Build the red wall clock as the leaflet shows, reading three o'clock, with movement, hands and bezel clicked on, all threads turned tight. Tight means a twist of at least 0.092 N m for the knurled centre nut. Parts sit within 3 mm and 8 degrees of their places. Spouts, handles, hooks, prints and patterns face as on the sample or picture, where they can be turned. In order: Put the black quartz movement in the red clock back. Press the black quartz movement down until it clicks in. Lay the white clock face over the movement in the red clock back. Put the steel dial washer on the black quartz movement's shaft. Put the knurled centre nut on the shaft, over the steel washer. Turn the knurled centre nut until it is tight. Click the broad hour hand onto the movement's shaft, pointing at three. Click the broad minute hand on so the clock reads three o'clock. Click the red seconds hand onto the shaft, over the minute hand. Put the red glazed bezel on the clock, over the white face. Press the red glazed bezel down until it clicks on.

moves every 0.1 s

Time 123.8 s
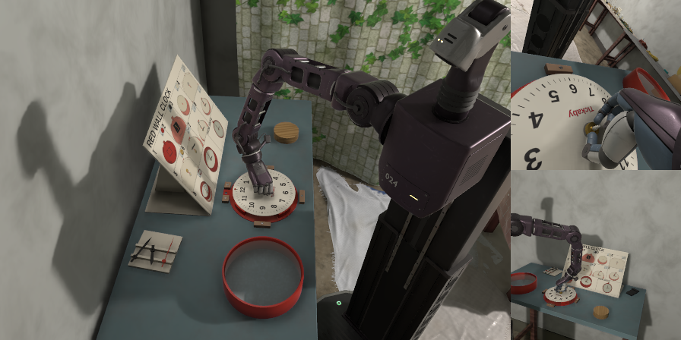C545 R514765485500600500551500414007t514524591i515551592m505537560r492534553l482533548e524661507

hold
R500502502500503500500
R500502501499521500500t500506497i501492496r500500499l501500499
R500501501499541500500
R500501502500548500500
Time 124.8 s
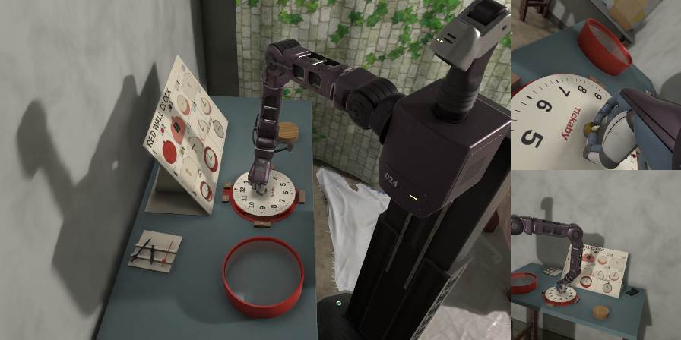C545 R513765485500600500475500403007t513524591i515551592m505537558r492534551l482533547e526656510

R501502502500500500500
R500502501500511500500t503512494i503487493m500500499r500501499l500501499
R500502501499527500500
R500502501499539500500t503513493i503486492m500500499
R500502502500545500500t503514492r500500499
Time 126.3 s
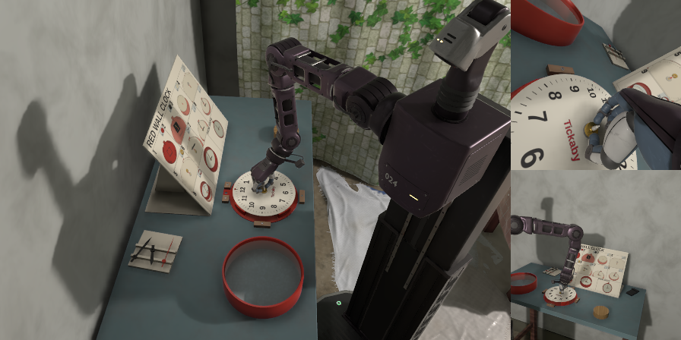C545 R513765485500600500416500446007t511525591i516551592m505537556r492535549l482534545e527656510

R500502500499474500500t499494501i500505500
R499502500499465501500t501495500i499507500m500500503r500500502l500499502
R500501500500459501500t502499500i498505500m500500505r500500503l500499503
R501501501500457500500t503501499m500500505l501499503
R501501502500456500500m500500504r500500503l501500503
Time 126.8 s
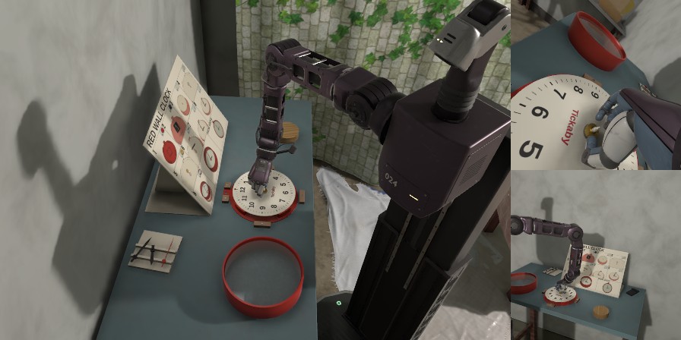C545 R514765485500600500473500404014t513520591i515558592m505537560r492534553l482533548e526656510

R501501501500455500500l501500502
R502501501500455500500t501501500
R503501502500453499500m500500501r500500501l500500501
R503501503500453499500
R502501503501458500500r500499501
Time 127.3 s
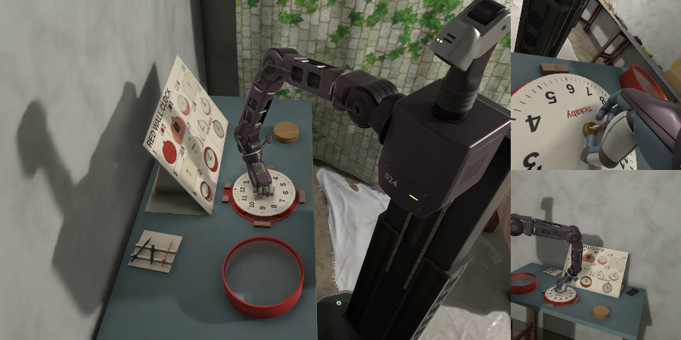C545 R514765484500600499553499415014t514521591i514558592m505536562r492534555l482533550e525660508

R502502503501464500500e493508492
R502502503500476500500
R501501503500489500500
hold
hold
hold
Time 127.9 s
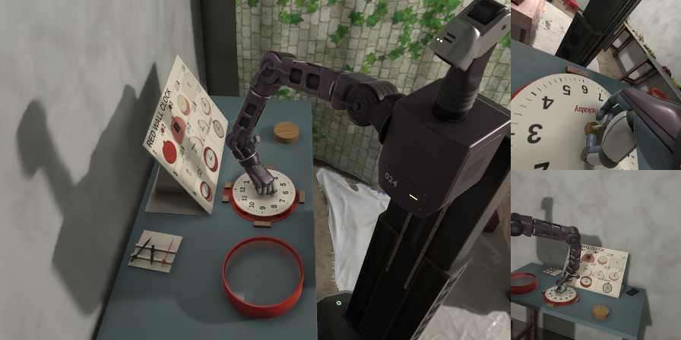C545 R514765485500600500575500434013t514521591i514558592m505536562r492534555l482533550e523662506

hold
hold
R501501501
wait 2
R501502502499500500500
Rt501505500i501495500
hold
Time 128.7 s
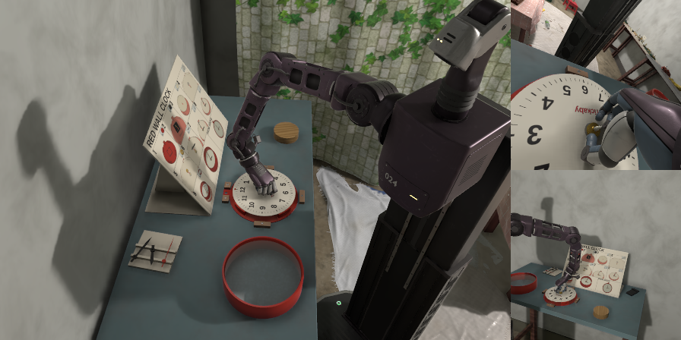C545 R514765485500600500575500434012t514522591i514557592m505536562r492534555l482533550e523662506

Ri500495500
Rt500498500i500495500
Rt500497499i500495500
Ri501497500
Rt500504498i501496498m500500499r500500499
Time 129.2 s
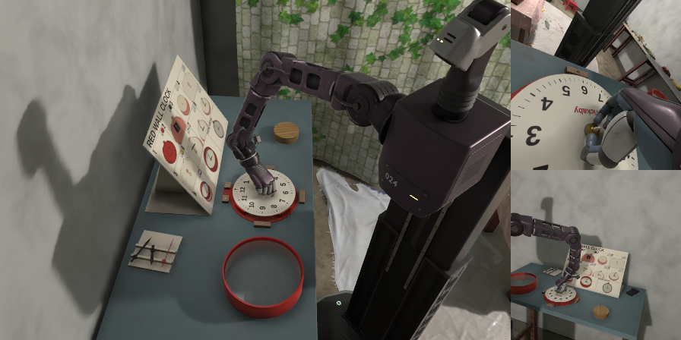C545 R515765485500600500575500434009t514522590i515551592m505536562r492534555l482533550e523662506

Rm500500498l500500499
Rt500506499i500496498r500501498
Ri500495497m500500498l500500498
Ri501494497
Rt501505498i502493496r500500499
R500505501m500500499
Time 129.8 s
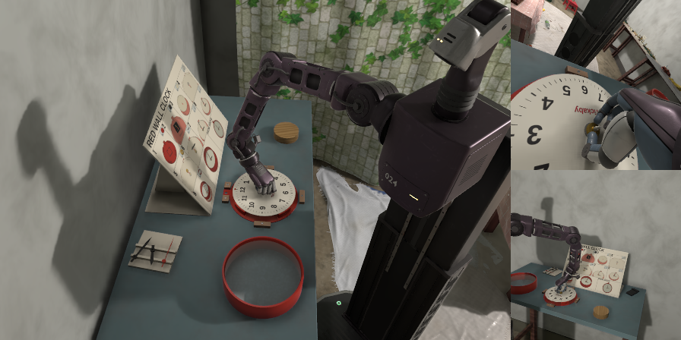C545 R514765485500600500575500434007t514524590i515552592m505537560r492534553l482533548e523662506

R501507501499504500500
R501507501499522500500
R501506501499541499500t500506498i500491496m500500499r500500499l500500499
R500506500499551499500
R501506501500550499500t503507498i501490495
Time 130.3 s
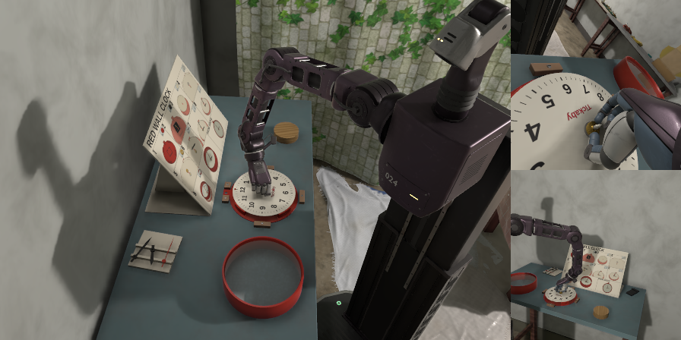C545 R514766485500600499525499403007t511525589i515552591m505537558r492534552l482533547e525660508

R502506502500532499500
Rt505509498i502489495m500500499r500500499
R503505501500503500500
Rt506510496i502488494l500501499
R503505501500500500500
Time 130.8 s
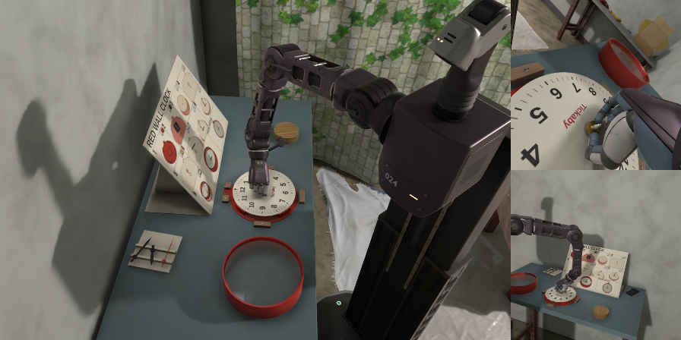C545 R513766485500600499506499400007t511525590i515551591m505537557r492534551l482534546e526659509

Rt506512495i503487494m500500499r499501499
R503505501499503500500
R503505501499518499500t505513494i501486492
R504504501499534499500t504514494i495486491l501500499
R503504501500532500500t506514494i495485491r500500499
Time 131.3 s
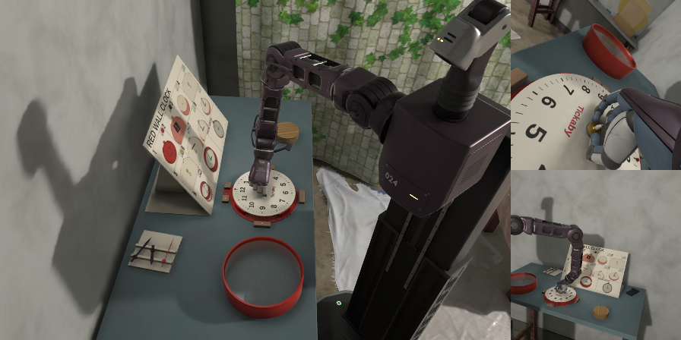C545 R514766485500600498475499403006t510525590i518551592m505537557r491535550l482534546e527658510

R500504501501516500500t509515493m500501499
R498504502
Rt508517490
R497504503500501500500
R497504502499512500500t508519489i503483489m500500499r500501499l500500499
